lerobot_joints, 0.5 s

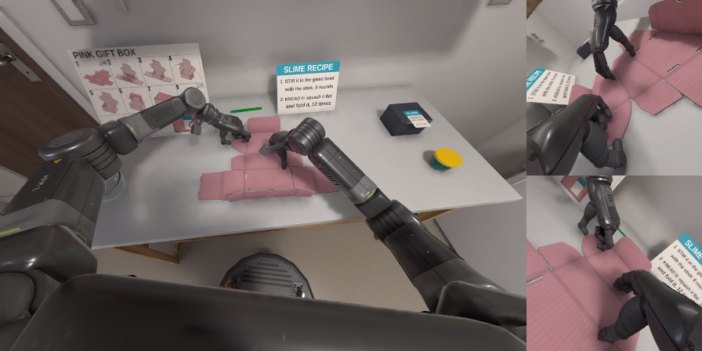R joints 46 15 -50 100 26 -82 28, 504 -2 816, 0 0 -100, 89 45 0, 83, tips 13 -2 125, 21 96 125, 5 96 124, -13 98 122, -27 97 106. L joints 74 37 -80 65 114 -59 -67, 567 167 798, 2 -8 -100, -17 98 -8, 26, tips 16 -19 106, 16 -75 107, 6 -44 74, -10 -40 66, -21 -39 60. Torso joints 252. Base. Head 6 54. Camera 99 9 1327, 53 6 -85, 10 -99 -1
{"right_j1.pos": 46.2, "right_j2.pos": 15.1, "right_j3.pos": -49.6, "right_j4.pos": 100.4, "right_j5.pos": 25.7, "right_j6.pos": -81.6, "right_j7.pos": 28.2, "right_grip.pos": 87, "right_thumb_x.pos": 13.2, "right_thumb_y.pos": -1.8, "right_thumb_z.pos": 124.6, "right_index_x.pos": 21.2, "right_index_y.pos": 96.3, "right_index_z.pos": 125.5, "right_middle_x.pos": 4.7, "right_middle_y.pos": 96.4, "right_middle_z.pos": 124.1, "right_ring_x.pos": -12.6, "right_ring_y.pos": 98.0, "right_ring_z.pos": 121.8, "right_little_x.pos": -27.2, "right_little_y.pos": 96.5, "right_little_z.pos": 106.3, "left_j1.pos": 73.9, "left_j2.pos": 37.1, "left_j3.pos": -80.2, "left_j4.pos": 64.7, "left_j5.pos": 114.5, "left_j6.pos": -58.9, "left_j7.pos": -66.9, "left_grip.pos": 27, "left_thumb_x.pos": 16.1, "left_thumb_y.pos": -18.5, "left_thumb_z.pos": 106.2, "left_index_x.pos": 16.3, "left_index_y.pos": -75.4, "left_index_z.pos": 107.1, "left_middle_x.pos": 6.3, "left_middle_y.pos": -43.6, "left_middle_z.pos": 74.4, "left_ring_x.pos": -10.0, "left_ring_y.pos": -40.4, "left_ring_z.pos": 66.2, "left_little_x.pos": -21.3, "left_little_y.pos": -39.3, "left_little_z.pos": 59.9, "t1.pos": 252.4, "forward.pos": 0.0, "left.pos": 0.0, "turn_left.pos": 0.0, "pan.pos": 5.9, "tilt.pos": 53.7}

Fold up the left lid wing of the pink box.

{"right_j1.pos": 44.9, "right_j2.pos": 15.6, "right_j3.pos": -50.1, "right_j4.pos": 99.7, "right_j5.pos": 25.2, "right_j6.pos": -80.5, "right_j7.pos": 28.2, "right_grip.pos": 89, "right_thumb_x.pos": 15.3, "right_thumb_y.pos": -2.3, "right_thumb_z.pos": 124.7, "right_index_x.pos": 21.2, "right_index_y.pos": 96.4, "right_index_z.pos": 125.5, "right_middle_x.pos": 3.7, "right_middle_y.pos": 98.4, "right_middle_z.pos": 125.2, "right_ring_x.pos": -12.5, "right_ring_y.pos": 98.2, "right_ring_z.pos": 121.8, "right_little_x.pos": -27.5, "right_little_y.pos": 97.9, "right_little_z.pos": 105.6, "left_j1.pos": 79.6, "left_j2.pos": 32.6, "left_j3.pos": -85.8, "left_j4.pos": 65.2, "left_j5.pos": 106.0, "left_j6.pos": -61.5, "left_j7.pos": -56.1, "left_grip.pos": 27, "left_thumb_x.pos": 16.1, "left_thumb_y.pos": -18.5, "left_thumb_z.pos": 106.2, "left_index_x.pos": 16.1, "left_index_y.pos": -75.2, "left_index_z.pos": 107.1, "left_middle_x.pos": 6.3, "left_middle_y.pos": -43.6, "left_middle_z.pos": 74.5, "left_ring_x.pos": -10.0, "left_ring_y.pos": -40.4, "left_ring_z.pos": 66.2, "left_little_x.pos": -21.0, "left_little_y.pos": -39.3, "left_little_z.pos": 60.0, "t1.pos": 251.5, "forward.pos": 0.0, "left.pos": 0.1, "turn_left.pos": 0.1, "pan.pos": 5.9, "tilt.pos": 53.7}
